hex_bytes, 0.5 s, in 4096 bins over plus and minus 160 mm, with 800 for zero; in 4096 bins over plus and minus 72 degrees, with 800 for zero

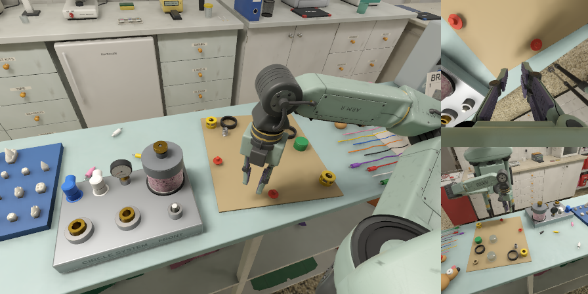R 106 457 365, -1 100 0, 92 1 -39, 26. Base. Camera 558, 4 69 72, 100 -5 0

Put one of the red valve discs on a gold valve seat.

9FEA4D9C1800800800C96800800800
